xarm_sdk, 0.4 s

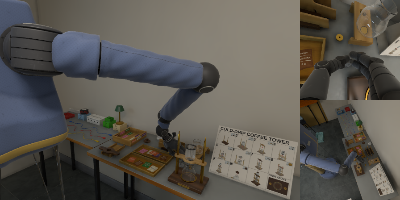R 860 -206 60, 55 -18 -82, 13 -95 30, 1, tips 0 -12 176, 15 7 177, -15 16 178. Base. Camera -112 -856 735, 70 67 -25, 70 -71 2
arm.set_servo_cartesian([860.4, -206.3, 60.2, 160.1, -29.6, 18.0])
arm.set_gripper_position(5)
arm.move_thumb(0.0, -11.9, 176.4)
arm.move_index(15.2, 6.9, 176.6)
arm.move_middle(-15.2, 15.9, 178.5)
base.move(0.0, 0.0, 0.0)

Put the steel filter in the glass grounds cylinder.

arm.set_servo_cartesian([860.8, -206.0, 68.5, 160.2, -29.7, 18.0])
arm.set_gripper_position(0)
arm.move_thumb(0.0, -5.7, 173.9)
arm.move_index(15.2, 4.9, 175.6)
arm.move_middle(-15.2, 6.8, 175.5)
